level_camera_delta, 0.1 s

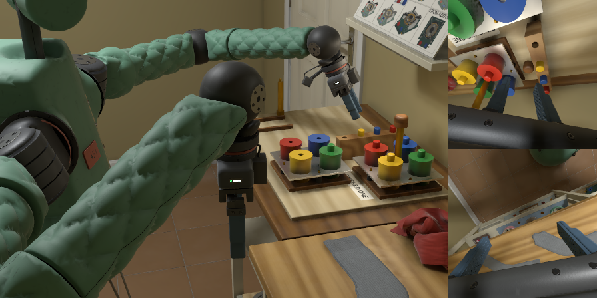R 2 479 756, 0 100 0, -1 0 100, 110. L 336 603 1509, 43 89 -15, 31 1 95, 39. Base. Camera 1603, -1 42 91, 100 4 0

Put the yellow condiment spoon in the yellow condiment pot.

R500500500 L520515527498499493500 B500500500
